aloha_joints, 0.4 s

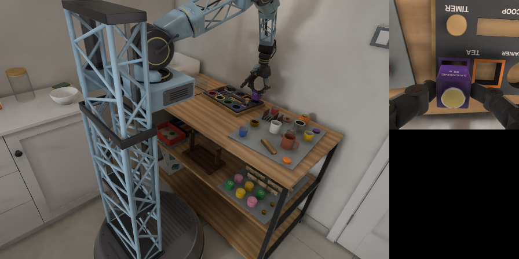R joints 15 63 25 79 -32 45 -62, 848 9 889, 0 0 -100, 11 99 0, 38, tips 0 -33 175, 30 106 171, 0 29 178, -30 95 176. Torso joints 633. Base. Camera -412 -721 1499, 59 59 -55, 73 -68 5
[0.259, 1.101, 0.445, 1.380, -0.567, 0.792, -1.083, 0.25, 0.000, -0.033, 0.175, 0.030, 0.106, 0.171, 0.000, 0.029, 0.178, -0.030, 0.095, 0.176, 0.633, 0.000, 0.000, 0.000]

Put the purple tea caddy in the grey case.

[0.256, 1.113, 0.437, 1.381, -0.574, 0.767, -1.079, 0.16, 0.000, -0.020, 0.172, 0.030, 0.109, 0.170, 0.000, 0.009, 0.171, -0.030, 0.095, 0.176, 0.633, 0.000, 0.000, 0.000]
